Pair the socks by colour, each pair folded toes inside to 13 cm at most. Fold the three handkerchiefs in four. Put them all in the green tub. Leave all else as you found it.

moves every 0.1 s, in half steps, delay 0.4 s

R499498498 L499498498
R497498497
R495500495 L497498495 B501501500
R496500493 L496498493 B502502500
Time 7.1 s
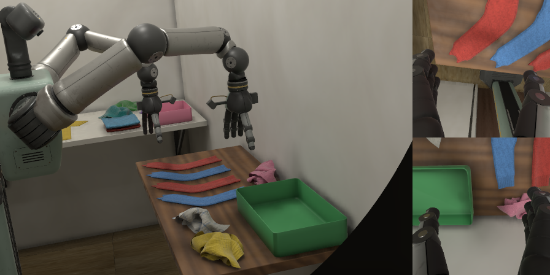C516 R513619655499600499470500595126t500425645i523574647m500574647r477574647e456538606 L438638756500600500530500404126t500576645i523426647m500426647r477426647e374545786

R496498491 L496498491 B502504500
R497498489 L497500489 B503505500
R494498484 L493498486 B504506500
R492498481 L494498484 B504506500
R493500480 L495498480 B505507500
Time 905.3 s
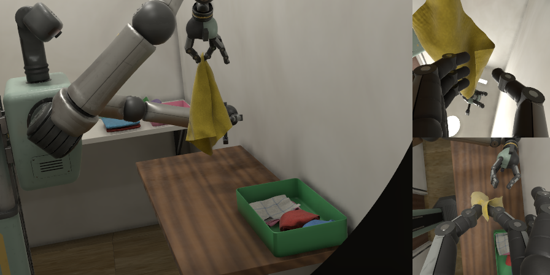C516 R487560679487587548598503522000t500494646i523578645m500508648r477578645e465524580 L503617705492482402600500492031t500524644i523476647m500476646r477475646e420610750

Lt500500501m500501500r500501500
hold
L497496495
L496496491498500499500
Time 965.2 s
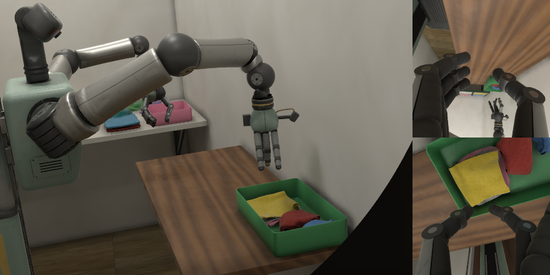C516 R529628627500600500494500400023t500479645i523601631m500520646r477603629e477543574 L444625759517582445596500530033t500527645i523476647m500475647r477476647e361565776

R516500455500532500500
R516502455500534500500t500497500m500503500
R516502455500534500500t500498500m500501500e500504485
R516500453500534500500t500497500m500503500e499502487
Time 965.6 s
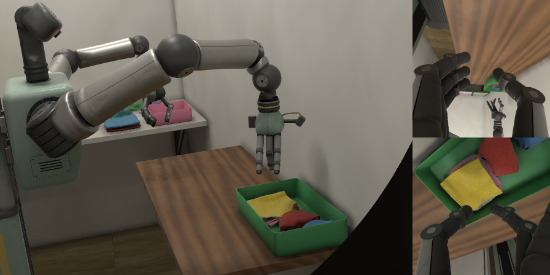C516 R532628619500600500473500404027t500477645i523601631m500522646r477603629e477543570 L444625759517582445596500530033t500527645i523476647m500475647r477476647e361565776

R516498453500534500500t500498500m500501500
R517502451500536500500t500497500m500503500
R518502453501536498500t500499500m500501500
R516502455501534498500t500497500m500503500
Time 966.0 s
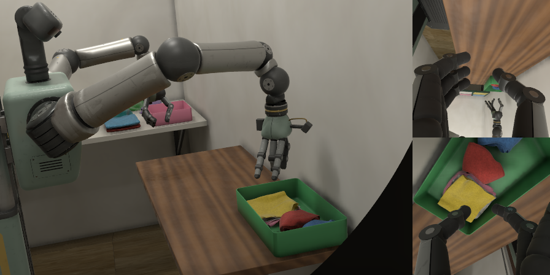C516 R536628609500600500449500414032t500474645i523601631m500524647r477603629e477544566 L444625759517582445596500530033t500527645i523476647m500475647r477476647e361565776

R516500455500534500500t500499500m500501500
R516500455500534500500t500497500m500503500
R515500456500532500500t500499500m500501500e502504501
R515500456500532500500t500497500m500503500
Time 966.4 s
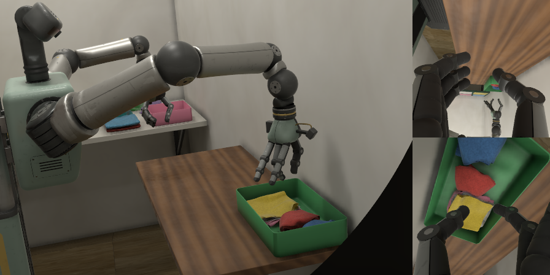C516 R540629599500600500428500430036t500472645i523601631m500526647r477603629e477546561 L444625759517582445596500530033t500527645i523476647m500475647r477476647e361565776

R515498458500530500500t500499500m500501500
R513500460498528499500t500497500m500503500
R511502464498526499500t500499500m500501500
R511502466500524500500t500497500m500503500
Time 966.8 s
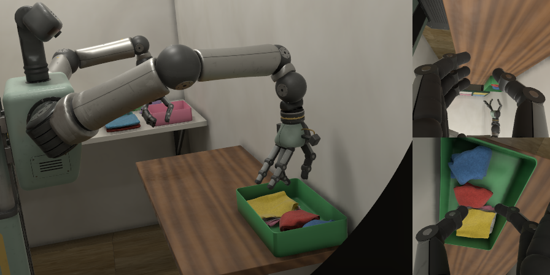C516 R544629590500600500413500450040t500470645i523601631m500528647r477603629e477547559 L444625759517582445596500530033t500527645i523476647m500475647r477476647e361565776

R510500470501522498500t500498500m500501500
R507500473501520498500t500497500m500502500
R506500477500518500500m500502500
R502500484
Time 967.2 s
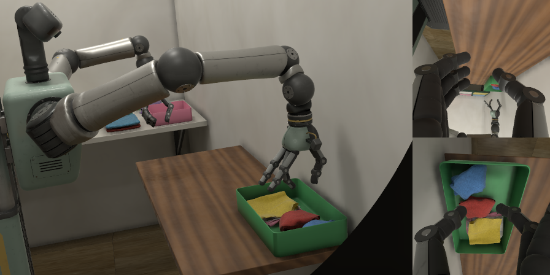C516 R547630583499600500405499469045t500468645i523601631m500531647r477603629e478549558 L444625759517582445596500530033t500527645i523476647m500475647r477476647e361565776

hold
hold
R498498499
hold
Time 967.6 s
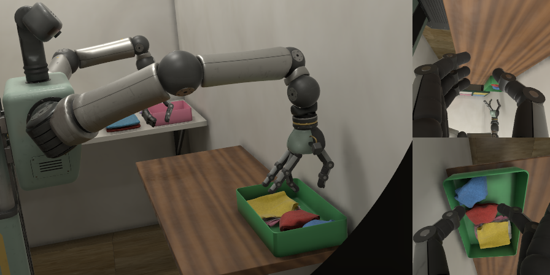C516 R549630578500600500402500480049t500466645i523601631m500533647r477603629e478551558 L444625759517582445596500530033t500527645i523476647m500475647r477476647e361565776

R497500497t500498500m500501500
R489500495t500497500m500503500
R484500492t500498500m500501500
R478502490t500496500m500504500
R474504489t500498500m500502500
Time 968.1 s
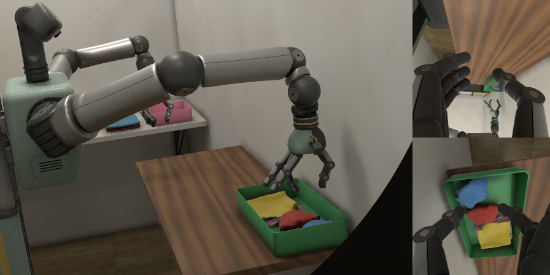C516 R549630578500600500402500480049t500466645i523601631m500533647r477603629e478551558 L444625759517582445596500530033t500527645i523476647m500475647r477476647e361565776

R474504489t500496500m500505500
R474504489t500499500m500501500
R472506489t500496500m500504500
R471508486t500498500m500501500
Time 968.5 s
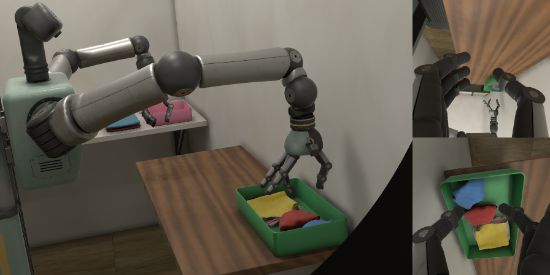C516 R546630577500600500402500480055t500463645i523601631m500536647r477603629e476550551 L444625759517582445596500530033t500527645i523476647m500475647r477476647e361565776

R471508486500498500500t500495500m500504500
R470508488t500498500m500501500
R472510489t500496500m500504500
R474512489t500498500m500502500
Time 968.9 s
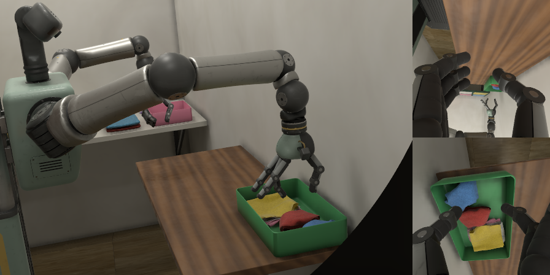C516 R540632575500600500402500480061t500460645i523601631m500539647r477603629e473550544 L444625759517582445596500530033t500527645i523476647m500475647r477476647e361565776

R474514489501498502500t500495500m500505500
R475512492t500498500m500501500
R478514490t500496500m500504500
R480514491t500498500m500502500
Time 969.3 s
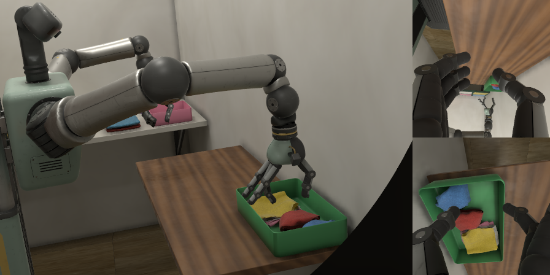C516 R535634572501600499402500479067t500457645i523601631m500542647r477603629e470551537 L444625759517582445596500530033t500527645i523476647m500475647r477476647e361565776

R481514493500498500500t500495500m500505500
R485514494t500498500m500502500e496502493
R487514495t500496500m500504500e497500495
R487514495t500498500m500501500
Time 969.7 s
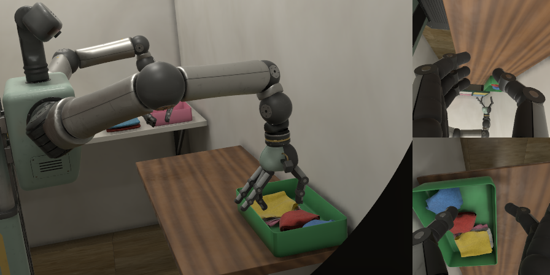C516 R530637571500600500402500478073t500454645i523601631m500545647r477603629e468553532 L444625759517582445596500530033t500527645i523476647m500475647r477476647e361565776

R489516495t500495500m500504500
R489518495t500499500m500501500
R490516497t500496500m500504500
R492516498t500499500m500501500
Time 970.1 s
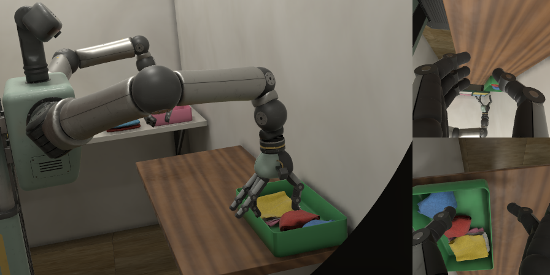C516 R527640570500600500403500477080t500450645i523601631m500548647r477603629e467554530 L444625759517582445596500530033t500527645i523476647m500475647r477476647e361565776

R492516498t500496500m500504500
R495514497t500493500m500507500
R497512497t500490500m500510500
R497512497t500488500m500511500
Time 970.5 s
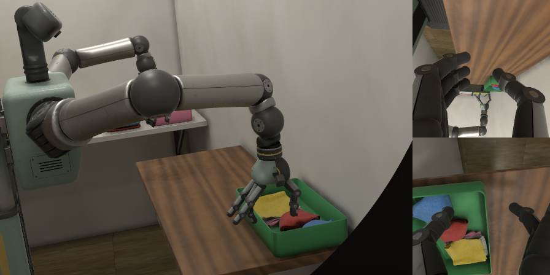C516 R525644569500600500403500477086t500448645i523601631m500551647r477603629e467556528 L444625759517582445596500530033t500527645i523476647m500475647r477476647e361565776

Rt500490500m500511500
Rt500487499m500511499
Rt500493501m500509500
Rt500494500m500505500
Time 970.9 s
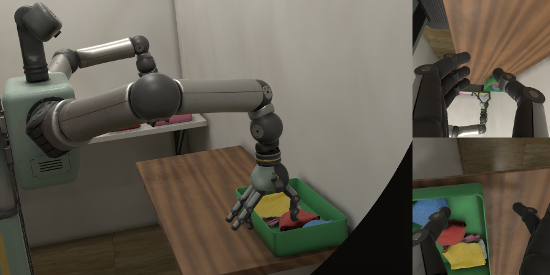C516 R524648569500600500403500477105t500438645i523601630m500561647r477603629e467557528 L444625759517582445596500530033t500527645i523476647m500475647r477476647e361565776

Rt500496500
hold
R498500499
R498500501
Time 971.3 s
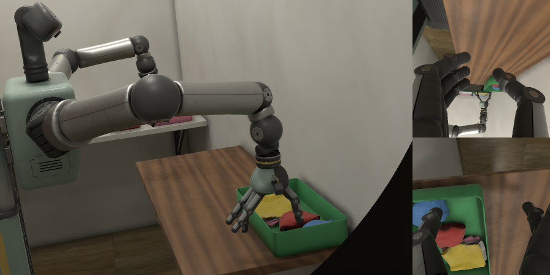C516 R524648569500600500403500477126t500428646i523601630m500573647r477603629e467557528 L444625759517582445596500530033t500527645i523476647m500475647r477476647e361565776

hold
hold
hold
R499502498
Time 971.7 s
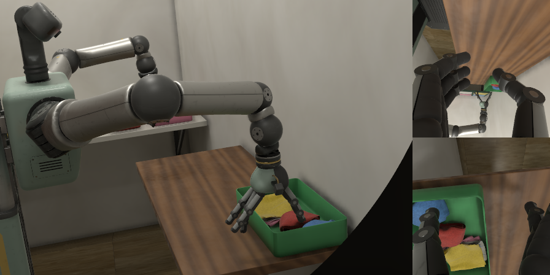C516 R524648569500600500403500477126t500424645i523601630m500574647r477603629e467557528 L444625759517582445596500530033t500527645i523476647m500475647r477476647e361565776

R499506498
R499510498
R498510499
R498510499
R498510499
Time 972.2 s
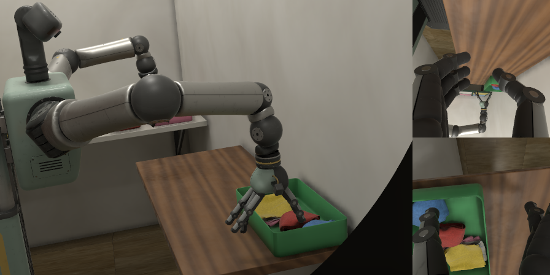C516 R524649569500600500403500477126t500424645i523601630m500574647r477603629e467558528 L444625759517582445596500530033t500527645i523476647m500475647r477476647e361565776

R499510498
R499510498
R498510499
R498510499
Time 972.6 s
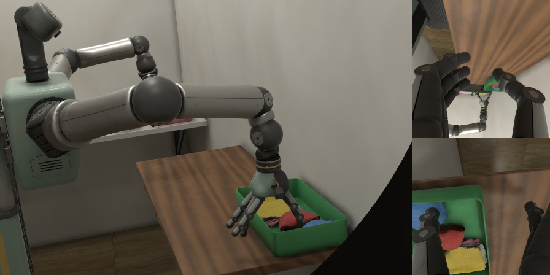C516 R524652569500600500403500477126t500424645i523601630m500574647r477603629e467559528 L444625759517582445596500530033t500527645i523476647m500475647r477476647e361565776

R498510499
R499510498
R499510498
R499510498
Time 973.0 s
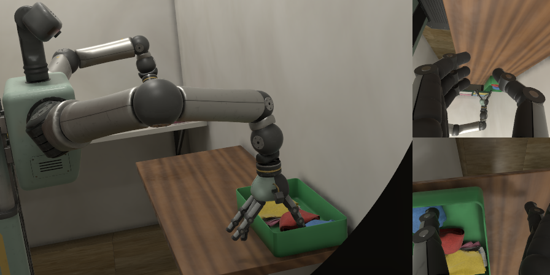C516 R524654569500600500403500477126t500424645i523601630m500574647r477603629e468560528 L444625759517582445596500530033t500527645i523476647m500475647r477476647e361565776

R499510498
R498510499
R498510499
R498510499
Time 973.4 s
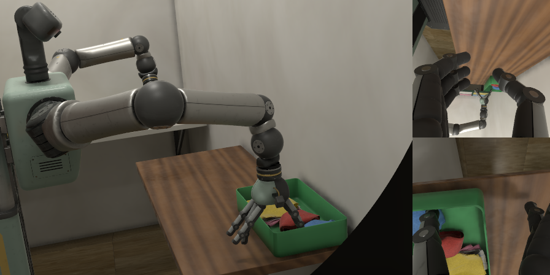C516 R524657569500600500403500477126t500424645i523601630m500574647r477603629e468561528 L444625759517582445596500530033t500527645i523476647m500475647r477476647e361565776

R499510498
R501510498
R501510498
R500510500
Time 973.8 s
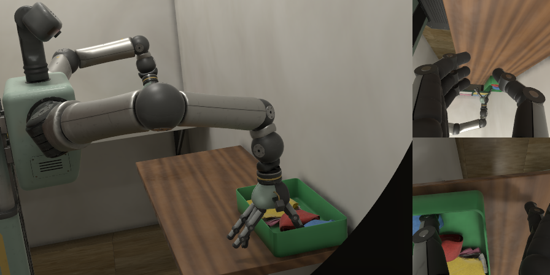C516 R524659569500600500403500477126t500424645i523601630m500574647r477603629e468562528 L444625759517582445596500530033t500527645i523476647m500475647r477476647e361565776

R500510500
R502510501
R502508499
R504506499
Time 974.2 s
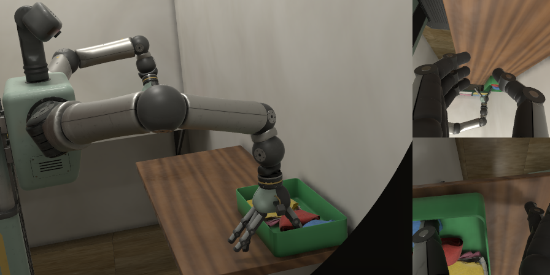C516 R525662569500600500403500477126t500424645i523601630m500574647r477603629e469563528 L444625759517582445596500530033t500527645i523476647m500475647r477476647e361565776

R508504500
R510502503
R510500503
R508498502
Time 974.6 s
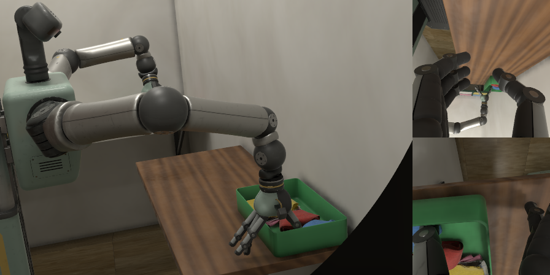C516 R526664569500600500403500477126t500424645i523601630m500574647r477603629e470564529 L444625759517582445596500530033t500527645i523476647m500475647r477476647e361565776

R508498502
R510498503
R510500503e509508513
R510500503e508510510
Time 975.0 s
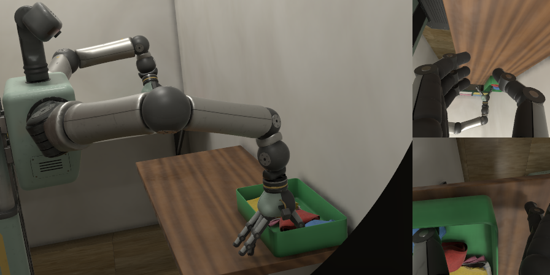C516 R528664570500600500403500477126t500424645i523601630m500574647r477603629e471564531 L444625759517582445596500530033t500527645i523476647m500475647r477476647e361565776

R510498501e509508513
R508498500
R506498502
hold
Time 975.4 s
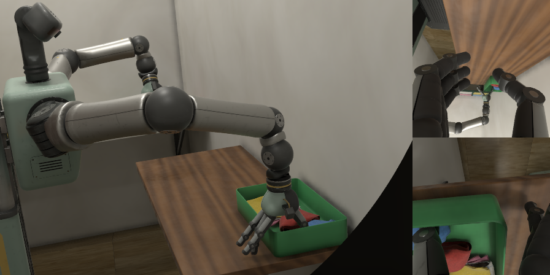C516 R530664570500600500403500477126t500424645i523601630m500574647r477603629e473565533 L444625759517582445596500530033t500527645i523476647m500475647r477476647e361565776

hold
hold
R495498497
R488498497
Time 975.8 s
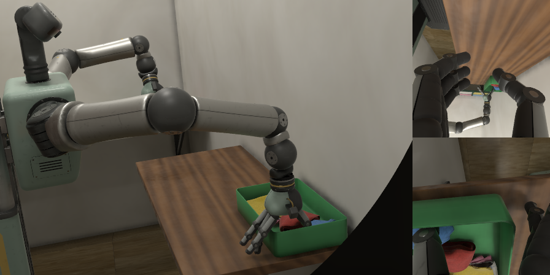C516 R532664571499600500403500477126t500424645i523601630m500574647r477603629e473566535 L444625759517582445596500530033t500527645i523476647m500475647r477476647e361565776

R486496496
R486492496
R486486498
R486476498
R488460499
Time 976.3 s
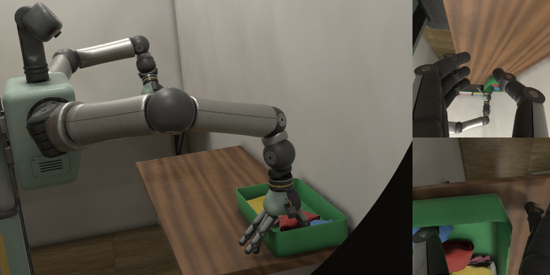C516 R531664570500600500403500477126t500424645i523601630m500574647r477603629e472566533 L444625759517582445596500530033t500527645i523476647m500475647r477476647e361565776

R492444500
R492440500
R494442500
R496448499
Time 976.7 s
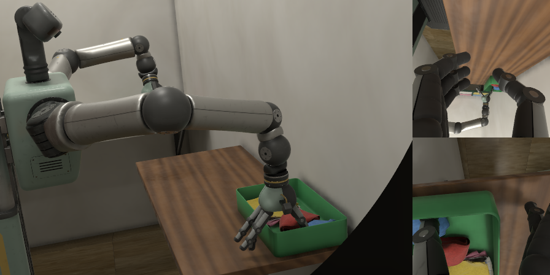C516 R528659570500600500403500477126t500424645i523601630m500574647r477603629e470564531 L444625759517582445596500530033t500527645i523476647m500475647r477476647e361565776

R496454499
R496460501e497470512
R498464501e496466514
R498470499e497472512
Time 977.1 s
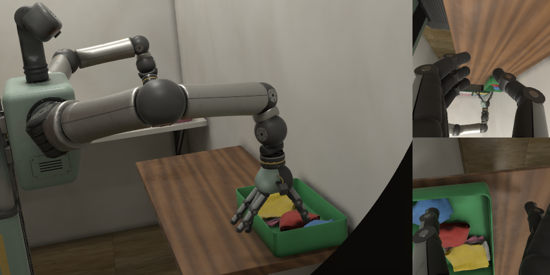C516 R527646570500600500403500477126t500424645i523601630m500574647r477603629e468559530 L444625759517582445596500530033t500527645i523476647m500475647r477476647e361565776

R498478499e500486508
R498488499
hold
hold
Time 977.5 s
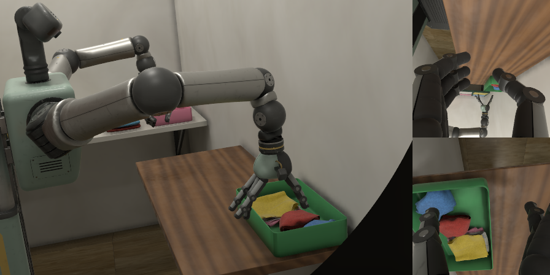C516 R527639571500600500403500477126t500424645i523601630m500574647r477603629e467553531 L444625759517582445596500530033t500527645i523476647m500475647r477476647e361565776

R500498500500508500500
R501496502500516500500
R501494504500520500500
R501494504500524500500
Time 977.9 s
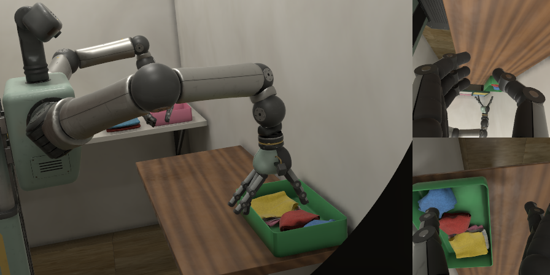C516 R527638571500600500403500477126t500424645i523601630m500574647r477603629e467552531 L444625759517582445596500530033t500527645i523476647m500475647r477476647e361565776

R502494507500526500500e505492514
R504494507501528498500e504482517
R504494507501532498500
R502494507500534500500
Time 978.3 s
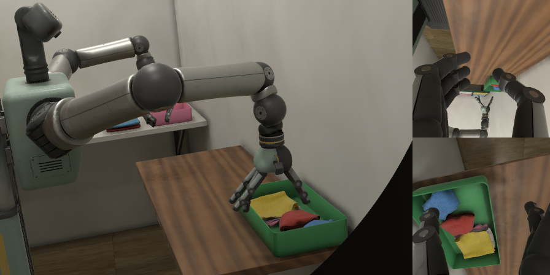C516 R527637572499600500400499492126t500424645i523601630m500574647r477603629e468553532 L444625759517582445596500530033t500527645i523476647m500475647r477476647e361565776

R502494507500534500500
R504494507500534500500
R504492507500534500500
R504492507500534500500e506490518
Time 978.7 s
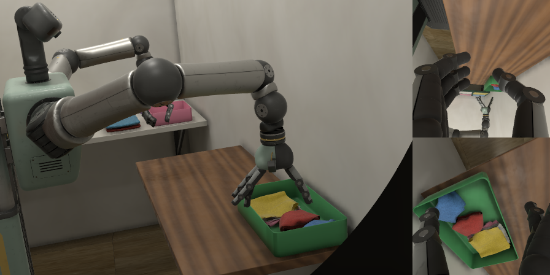C516 R529636574500600500401500515126t500424645i523601630m500574647r477603629e468550534 L444625759517582445596500530033t500527645i523476647m500475647r477476647e361565776

R504492509500534500500e503482519
R504492509500534500500e506490518
R502494507500532500500e507498514
R503494505500530500500
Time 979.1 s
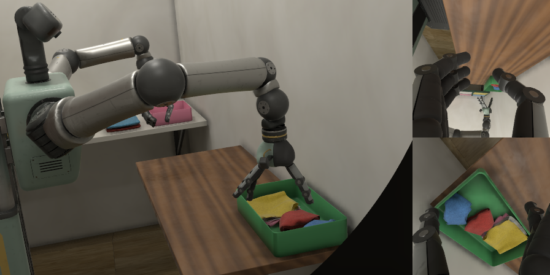C516 R530634576500600500410500543126t500424645i523601630m500574647r477603629e469550536 L444625759517582445596500530033t500527645i523476647m500475647r477476647e361565776

R503494505501526498500
R503496505501524498500
R501496504500522500500
R501496504500518500500e504492516
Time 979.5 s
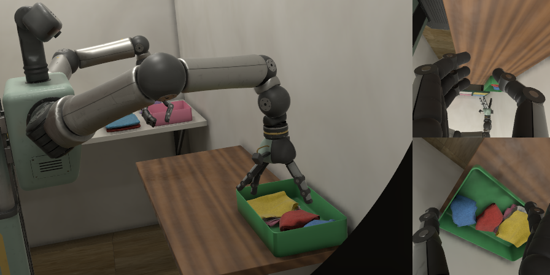C516 R531633577500600500421500561126t500424645i523601630m500574647r477603629e470548539 L444625759517582445596500530033t500527645i523476647m500475647r477476647e361565776

R499496502500510500500
hold
R499498498
hold
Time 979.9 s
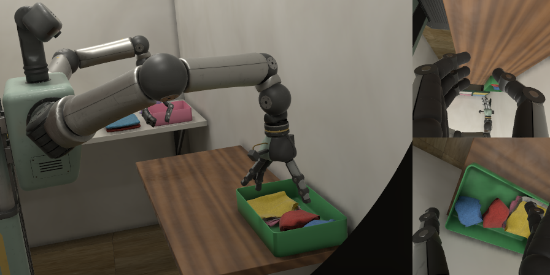C516 R532633579500600499432500573126t500424645i523601630m500574647r477603629e471548540 L444625759517582445596500530033t500527645i523476647m500475647r477476647e361565776

hold
hold
Ri500501499r500499501
Ri500494505r500492506
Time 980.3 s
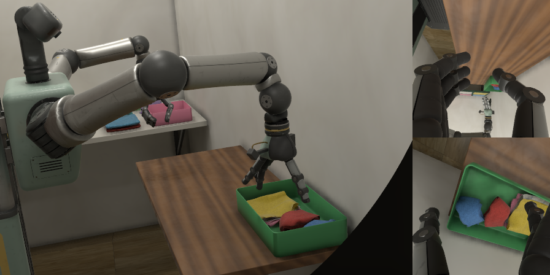C516 R532632579500600499433500574126t500424645i523601630m500574647r477603629e470548540 L444625759517582445596500530033t500527645i523476647m500475647r477476647e361565776

Ri500484511r500482513
Ri500478513r500478514
Ri500484509r500479511
Ri500493503
Ri500500499
Ri500503497r500498501
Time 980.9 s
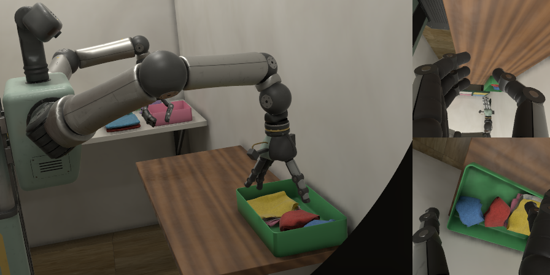C516 R532632579500600499433500574126t500424645i523580645m500574647r477584642e470548540 L444625759517582445596500530033t500527645i523476647m500475647r477476647e361565776

Ri500505497
R499500496500502500500t500501500i500501497r500499500
R503502490500506500500t500505502i500499499m500498501r500497501
R506504485500508500500t500501500i500500498m500499500r500499500
R506504483500508500500t500503499i500498498m500496500r500496500
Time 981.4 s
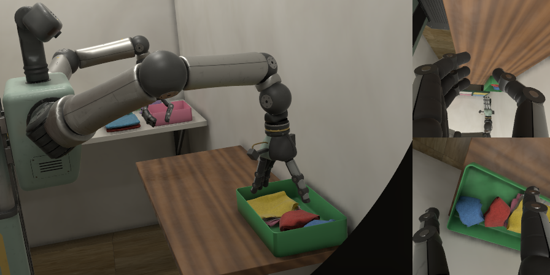C516 R532632579500600499433500574126t500424645i523572649m500574647r477574646e470548540 L444625759517582445596500530033t500527645i523476647m500475647r477476647e361565776

R506506483500508500500t500501500i500501499m500499500r500499500
R509506482500510500500t500499499
R509506482500512500500t500501499i500499499m500498499r500498499
R509508482501512498500t500503500i500495500m500496500r500496500
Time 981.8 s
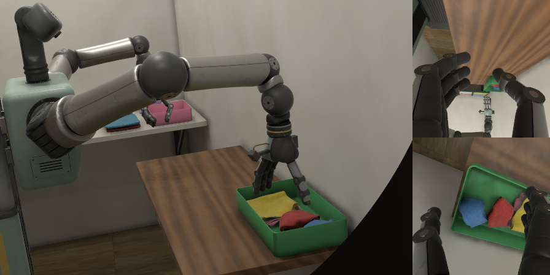C516 R533633576500600499436500577126t500427646i523571648m500571647r477571647e471548540 L444625759517582445596500530033t500527645i523476647m500475647r477476647e361565776

R509508482501512498500t500507500i500492500m500493500r500493500
R507508479500512500500t500509500i500491500m500492500
R507510481500514500500t500510500i500490500m500490500r500493500
R509512482500514500500t500508499i500496499m500491499r500492499
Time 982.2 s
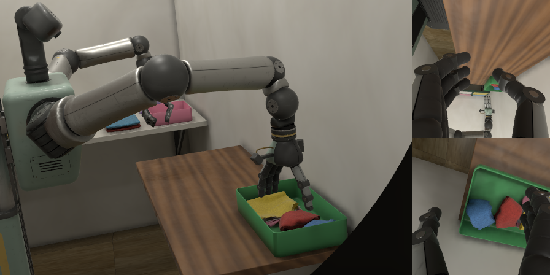C516 R536635573500600499443500582122t500429645i523569647m500568647r477568647e471550540 L444625759517582445596500530033t500527645i523476647m500475647r477476647e361565776

R509510482500514500500t500507499i500496499m500491499r500491499
R506510483500516500500t500506500i500496500m500496500r500496500
R506512485500516500500t500506499i500493500m500496500r500495500
R505512487500514500500t500507499m500494500r500494500
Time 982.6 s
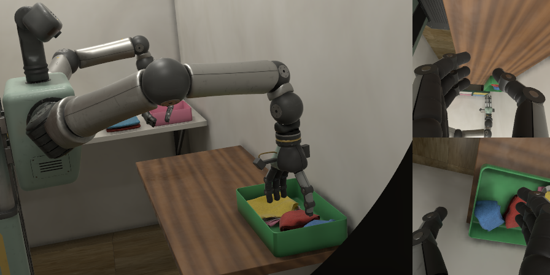C516 R538637569500600500451500587100t500440646i523558647m500557647r477559647e472552539 L444625759517582445596500530033t500527645i523476647m500475647r477476647e361565776

R505510489501514498500t500508500i500493500m500491500r500491500
R505510489501514498500t500508500i500495500m500495500r500494500
R503512490500512500500t500507500i500493500m500495500r500494500
R502512492500510500500t500507500m500495500r500494500
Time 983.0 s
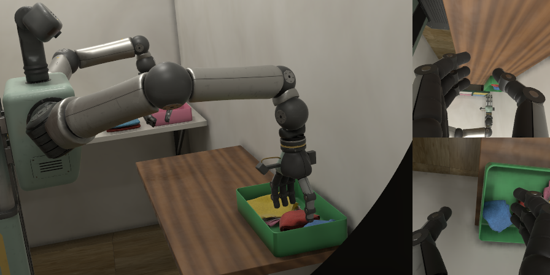C516 R540640566499600500462500592086t500447645i523552646m500551646r477552646e473554540 L444625759517582445596500530033t500527645i523476647m500475647r477476647e361565776

R503512495500506500500t500507500i500495500m500495500r500495500
R502512494500504500500i500495500m500495500r500495500
R502512494500504500500t500501500i500495500m500495500r500495500
R502510494t500503500i500495500m500497500
